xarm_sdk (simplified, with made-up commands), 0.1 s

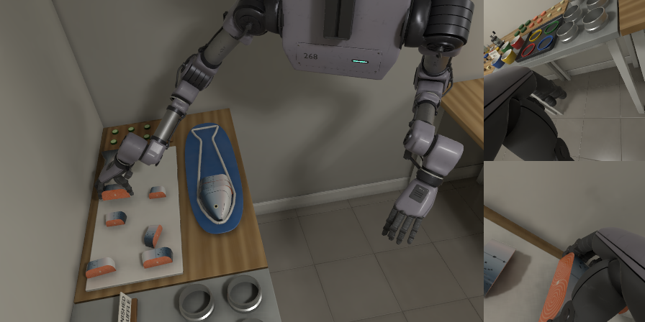R 303 -677 60, 0 0 -100, 37 -93 0, 90, tips 15 0 125, 26 105 124, 5 103 126, -16 102 122, -39 97 106. L 219 235 150, 0 0 -100, -90 44 0, 96, tips 15 12 123, 26 -105 124, 5 -106 125, -16 -106 122, -40 -102 103. Base. Camera 972 129 1027, -66 -31 -68, -36 93 -8
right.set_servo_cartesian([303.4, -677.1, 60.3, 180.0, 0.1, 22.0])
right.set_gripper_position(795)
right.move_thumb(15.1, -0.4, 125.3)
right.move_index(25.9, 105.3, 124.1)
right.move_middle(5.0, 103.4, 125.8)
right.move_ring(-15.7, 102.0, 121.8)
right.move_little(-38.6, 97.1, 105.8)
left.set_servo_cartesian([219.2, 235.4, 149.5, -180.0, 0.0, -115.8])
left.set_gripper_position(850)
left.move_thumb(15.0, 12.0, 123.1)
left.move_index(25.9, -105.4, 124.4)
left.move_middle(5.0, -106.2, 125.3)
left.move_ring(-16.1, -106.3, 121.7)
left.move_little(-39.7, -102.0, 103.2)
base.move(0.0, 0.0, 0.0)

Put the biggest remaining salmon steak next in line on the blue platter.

right.set_servo_cartesian([297.6, -668.3, 91.3, 180.0, 0.2, 22.2])
right.set_gripper_position(666)
right.move_thumb(16.3, 12.7, 126.3)
right.move_index(25.0, 97.1, 126.5)
right.move_middle(5.0, 98.6, 126.3)
right.move_ring(-15.8, 101.9, 121.9)
right.move_little(-39.5, 98.4, 105.0)
left.set_servo_cartesian([219.5, 235.2, 149.3, -180.0, 0.0, -115.8])
base.move(0.1, 0.1, 0.0)
